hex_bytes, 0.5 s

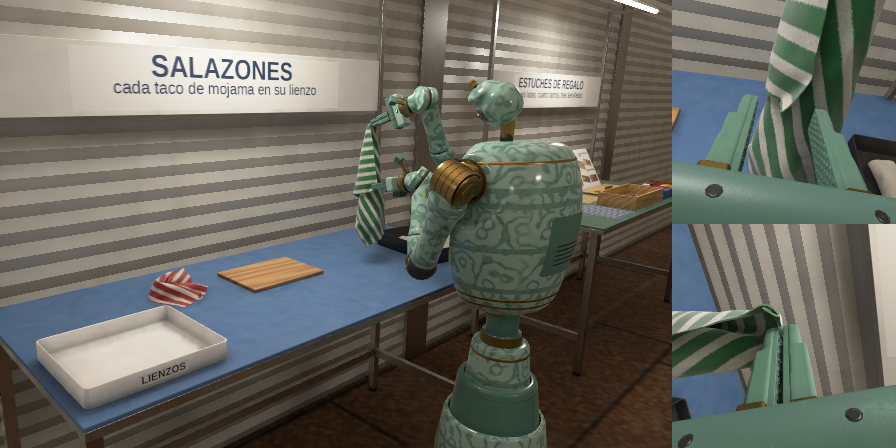R 142 120 2015, -75 42 50, -30 -90 31, 2. L 164 337 1945, -58 24 78, 80 1 60, 41. Base. Camera 643, 1 24 97, 100 -2 0

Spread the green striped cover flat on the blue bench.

800800800800800800FF280D80E997800800800A0C800800800
